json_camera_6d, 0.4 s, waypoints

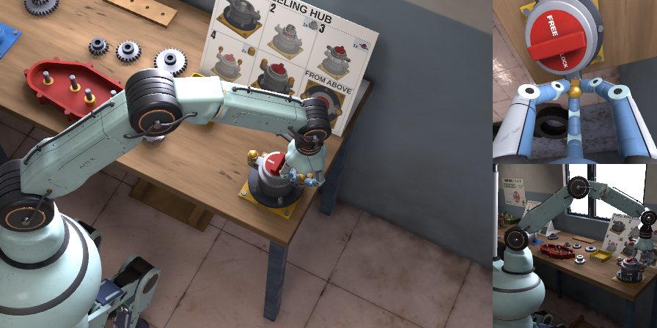R 133 29 1937, -2 47 88, 95 -26 16, 16, tips 0 -16 145, 14 8 145, -15 7 145. Base. Camera 1834, 1 -47 -88
{"arm": {"position": [0.133, 0.029, 1.937], "rotation": [-0.302, -0.842, 0.447, 0.953, -0.258, 0.159], "gripper": 0.016, "thumb": [0.000, -0.016, 0.145], "index": [0.014, 0.008, 0.145], "middle": [-0.015, 0.007, 0.145]}, "base": [0.000, 0.000, 0.000]}

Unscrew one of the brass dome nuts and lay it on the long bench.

{"arm": {"position": [0.134, 0.028, 1.937], "rotation": [-0.944, -0.298, 0.143, 0.331, -0.828, 0.453], "gripper": 0.001, "thumb": [0.000, 0.001, 0.136], "index": [-0.008, -0.005, 0.130], "middle": [0.009, -0.004, 0.130]}, "base": [0.000, 0.000, 0.000]}
